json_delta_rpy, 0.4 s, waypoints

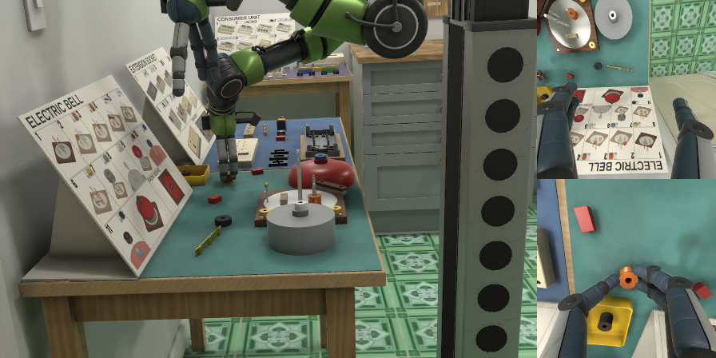R 422 -91 848, 0 0 -100, -24 97 0, 17, tips 0 -17 144, 12 16 146, -12 17 146. L 411 290 1114, 0 0 -100, 17 98 0, 126, tips 0 75 145, 12 -74 147, -12 -74 147. Base. Camera 242 1284 1255, 6 -95 -30, -100 -5 -6

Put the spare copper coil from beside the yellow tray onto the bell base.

{"right": {"position": {"x": 6.5, "y": -28.9, "z": 49.5}, "rotation": {"roll": 0.0, "pitch": -0.1, "yaw": 5.7}, "grip": 0.01, "thumb": {"thumb_x": 0.0, "thumb_y": 9.8, "thumb_z": -3.9}, "index": {"index_x": 0.0, "index_y": -9.5, "index_z": -3.0}, "middle": {"middle_x": 0.0, "middle_y": -9.7, "middle_z": -3.0}}, "left": {"position": {"x": 0.0, "y": -0.1, "z": 0.0}}, "base": {"forward": 0.2, "left": 0.0, "turn_left": 0.0}}
